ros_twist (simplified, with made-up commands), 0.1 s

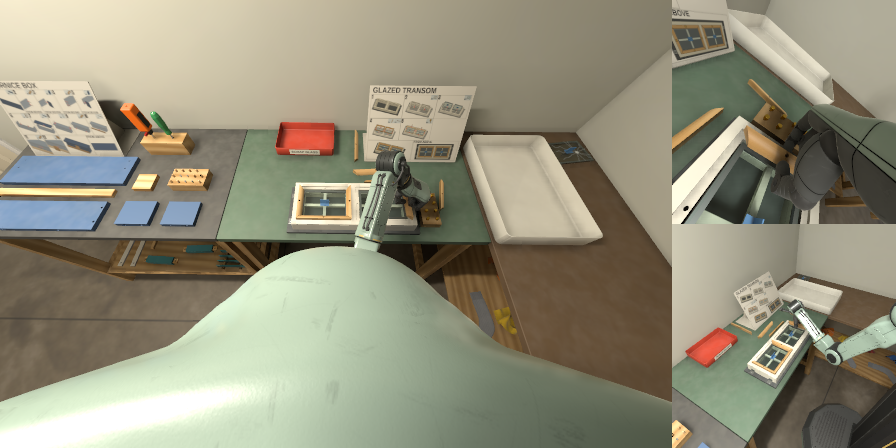R 568 -275 63, -2 3 -100, -3 -100 -3, 5, tips 22 37 129, 24 70 131, 8 54 76, -13 51 68. Base. Head 0 62. Camera 95 0 788, 47 0 -88, 0 -100 0

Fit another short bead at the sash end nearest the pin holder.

twist: {linear: {x: 0.003, y: 0.001, z: -0.012}, angular: {x: 0.00, y: 0.00, z: 0.00}}
gripper: {position: 0.000}
thumb: {thumb_x: 0.000, thumb_y: 0.000, thumb_z: 0.000}
index: {index_x: 0.000, index_y: 0.000, index_z: 0.000}
middle: {middle_x: 0.000, middle_y: 0.000, middle_z: 0.000}
ring: {ring_x: 0.000, ring_y: 0.000, ring_z: 0.000}
cmd_vel: {linear: {x: 0.000, y: 0.000}, angular: {z: 0.00}}
head: {pan: 0.00, tilt: 0.00}
